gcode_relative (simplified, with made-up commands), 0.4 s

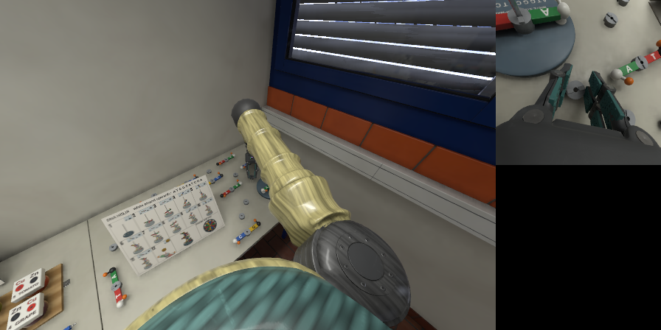R 663 -587 34, -50 41 -76, 63 78 0, 33. Base. Head -42 43. Camera 113 -57 840, 54 -49 -68, -67 -74 0

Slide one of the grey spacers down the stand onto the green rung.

G91 G1 X-2.5 Y-1.4 Z57.7 A0.0 B-0.1 C3.8 S22.7
